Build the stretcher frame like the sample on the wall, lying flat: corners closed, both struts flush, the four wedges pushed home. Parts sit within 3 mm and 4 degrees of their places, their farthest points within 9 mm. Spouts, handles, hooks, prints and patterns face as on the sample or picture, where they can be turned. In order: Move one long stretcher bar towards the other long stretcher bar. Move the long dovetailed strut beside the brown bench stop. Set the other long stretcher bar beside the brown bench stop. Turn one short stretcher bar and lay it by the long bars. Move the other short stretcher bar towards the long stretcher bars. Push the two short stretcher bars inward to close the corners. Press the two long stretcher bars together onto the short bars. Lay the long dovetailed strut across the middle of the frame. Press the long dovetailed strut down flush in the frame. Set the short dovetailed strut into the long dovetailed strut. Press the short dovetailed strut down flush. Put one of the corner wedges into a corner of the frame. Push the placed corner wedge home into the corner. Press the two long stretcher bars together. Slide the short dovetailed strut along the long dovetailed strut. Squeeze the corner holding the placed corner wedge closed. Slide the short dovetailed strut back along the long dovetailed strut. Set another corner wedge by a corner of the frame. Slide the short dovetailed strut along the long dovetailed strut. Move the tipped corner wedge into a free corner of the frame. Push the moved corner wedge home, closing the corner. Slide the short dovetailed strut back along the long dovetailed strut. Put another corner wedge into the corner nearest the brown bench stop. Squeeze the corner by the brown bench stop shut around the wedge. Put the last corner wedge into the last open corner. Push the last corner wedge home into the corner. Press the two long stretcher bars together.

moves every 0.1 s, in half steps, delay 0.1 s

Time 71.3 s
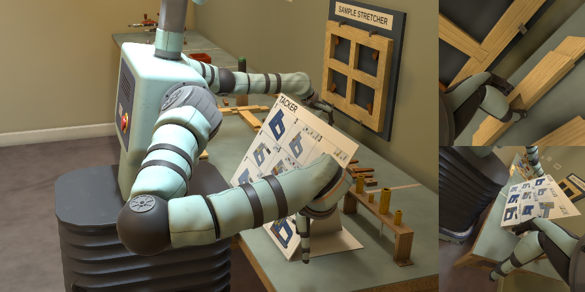C522 R539641469500600500506500600081t513490603i518589604m503590605e471606428 L592668703500600501406501465035t513487605i517440605m503440606e500616673

L498458500
L498476500t500479496m501508497
L498490500
hold
hold
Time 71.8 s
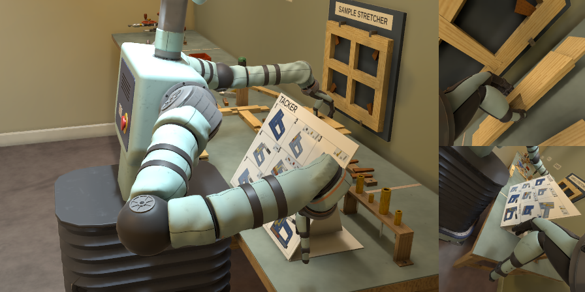C522 R539641469500600500506500600081t513490603i518589604m503590605e471606428 L591659703500600500406501465035t513487605i517440605m503440605e499613675

L487498492500508500500
L474498482500516500500
L462498472500524500500
L451498464500530500500
L445500460500536500500
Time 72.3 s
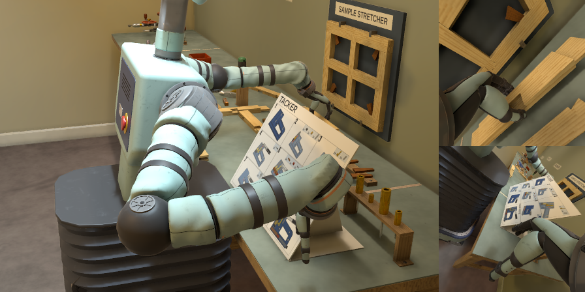C522 R539641469500600500506500600081t513490603i518589604m503590605e471606428 L587660700500600501403500475035t512487605i517440605m503440605e492615678

L443500459498538500500
L443500459498538502500
L444500457498536502500
L444500457498536500500
L444500457500538500500
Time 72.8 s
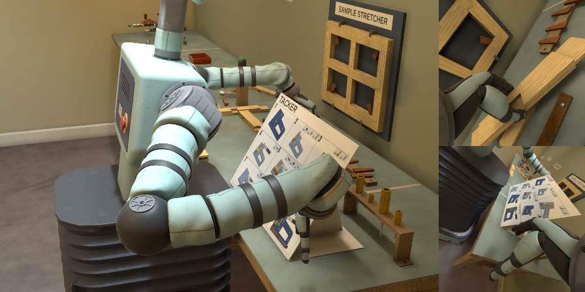C522 R539641469500600500506500600081t513490603i518589604m503590605e472606428 L573660690500600501400500506035t512487605i517440605m503440605e476617684

L444500457500538502500
L444500457498538502500
L445500460498538500500
L445502460500538500500
L444500457500538502500
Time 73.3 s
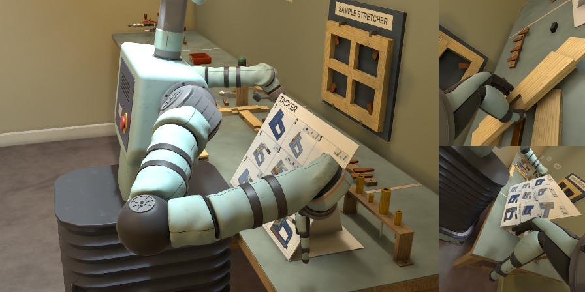C522 R539641469500600500506500600081t513490603i518589604m503590605e472606428 L557661677501600501410500543035t512487605i517440605m503440605e464617687

L444500457498536502500
L444500457498536500500
L444500457500538500500
L443500459500538502500
L443500459498538502500
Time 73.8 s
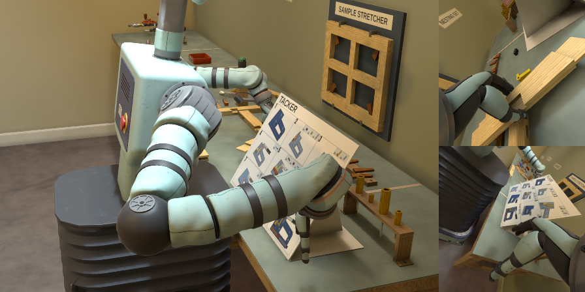C522 R539641469500600500506500600081t513490603i518589604m503590605e472606428 L541662665501600501430500572035t512487605i517440605m503440605e454615688

L446500458498538500500
L446500458500536500500
L445500460500536502500
L449500462500534502500
L462500472500526500500
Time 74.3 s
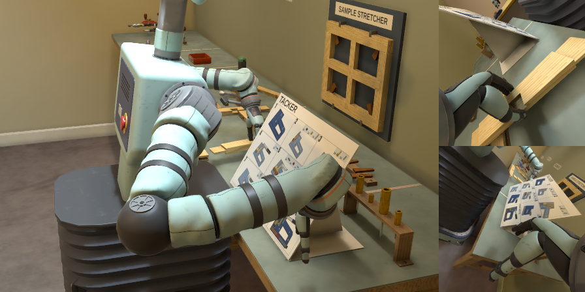C522 R539641469500600500506500600081t513490603i518589604m503590605e472606428 L528663655501600501456500590035t512487605i517440605m503440605e448613688

L474500482498516500500
L487498490498508500500
hold
hold
L498498500500500502500
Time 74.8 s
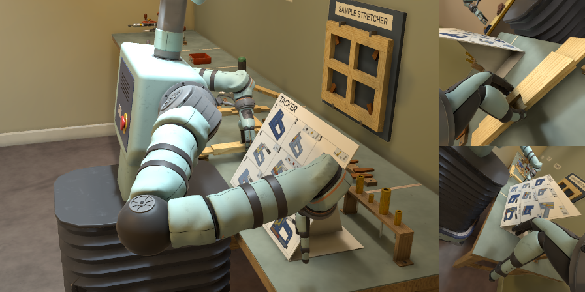C522 R539641469500600500506500600081t513490603i518589604m503590605e472606428 L521663650501600500472500596035t512487605i517440605m503440605e446613688

hold
L498504500
L499516496500496502500
L499526496
L498530498502498502500
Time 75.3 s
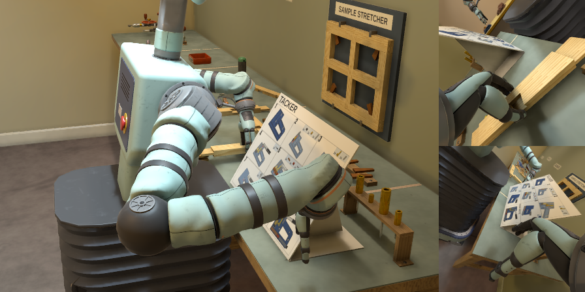C522 R539641469500600500506500600081t513490603i518589604m503590605e472606428 L521665649500600500471500596035t512487605i517440605m503440605e446614687

L498528498
L498520500
L498510500
hold
hold
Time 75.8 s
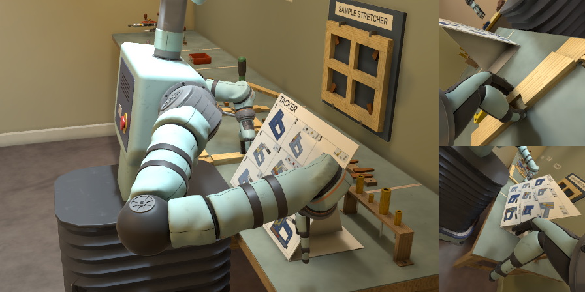C522 R539641469500600500506500600081t513490603i518589604m503590605e472606428 L521672649499600500471499596035t512487605i517440605m503440605e447618686

Lt501484497i500508498m500506498
Lt500495500i500503500m500502500
Lt500501500i500499500m500499500
Lt500501500i500499500m500499500
Lt500501500i500498500m500498500
Lt500502500i500498500m500498500
Lt500505500i500493500m500493500
L498498500t500507500i500490500m500490500
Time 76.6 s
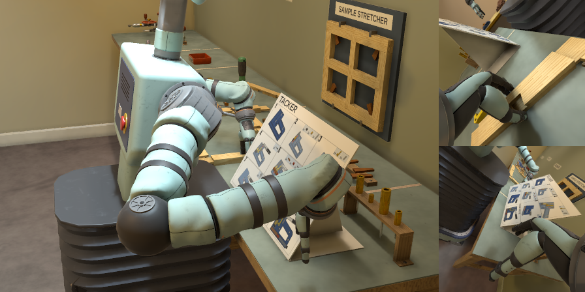C522 R539641469500600500506500600081t513490603i518589604m503590605e472606428 L521672649499600500471499596041t512491605i517437606m503437605e447618686

Lt500504500
Lt500501500
hold
hold
hold
Lt501499500
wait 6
L498496500
L498484500
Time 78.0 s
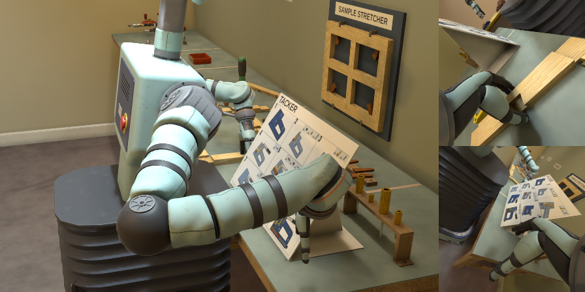C522 R539641469500600500506500600081t513490603i518589604m503590605e472606428 L520672649499600501471499596054t513494605i517428606m503428605e447618686

L498468500
L498454500
L498448500
L500454500
L500464500
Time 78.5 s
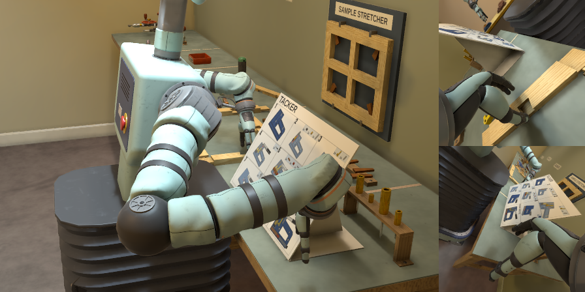C522 R539641469500600500506500600081t513490603i518589604m503590605e472606428 L520665649499600501471499596054t513494605i517428606m503428605e447612688

L498478500
hold
hold
hold
hold
L517490511
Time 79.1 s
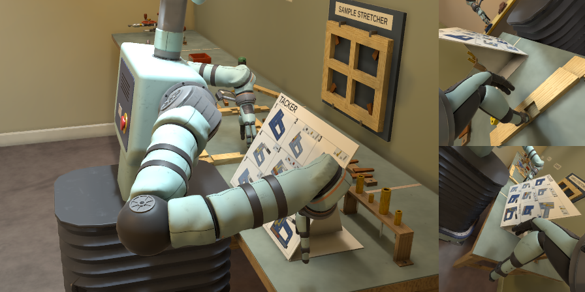C522 R539641469500600500506500600081t513490603i518589604m503590605e472606428 L521659649499600501471499596054t513494605i517428606m503428605e447609689

L535484521498498498500t500497500i500502500m500502500
L553478538498490498500t500499500i500501500m500501500
L559476553500482498500t500496500i500503500m500502500
L538482558500472498500t500500499i500499500m500500499
L510490554500466498500i500499500m500499500
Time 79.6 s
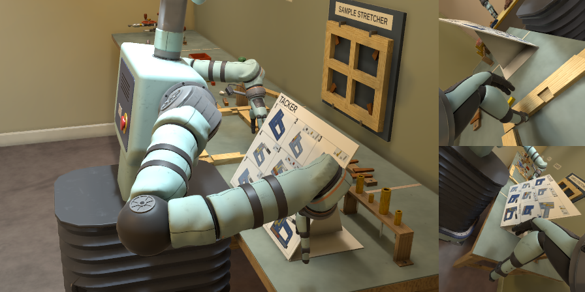C522 R539641469500600500506500600081t513490603i518589604m503590605e472606428 L530656655499600499466500594051t513493605i517429606m503429605e454609689

L493496549502462498500t500502500m500499500
L487500547502462500500t500501500
L487500545500462500500
L489500545500462500500
L489500545500464500500
